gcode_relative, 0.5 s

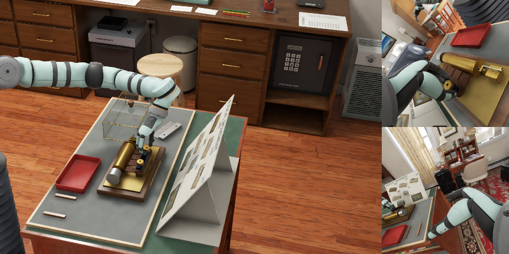R 412 -135 1013, -5 91 -41, 99 1 -11, 81, tips 13 -10 103, 18 89 104, 3 90 105. L 488 465 899, 1 0 -100, -5 100 0, 32, tips 13 -17 105, 18 -62 105, 3 -62 105. Base. Camera 1328 -485 1894, -46 67 -58, 81 59 4

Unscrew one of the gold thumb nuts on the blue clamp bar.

T2 G91 G1 X0.0 Y0.0 Z0.0 A0.0 B0.0 C0.0 S14.6
T2 M100 (thumb) 0.1 -4.1 -0.9
T2 M100 (index) 0.0 9.1 0.1
T2 M100 (middle) 1.0 4.3 0.3
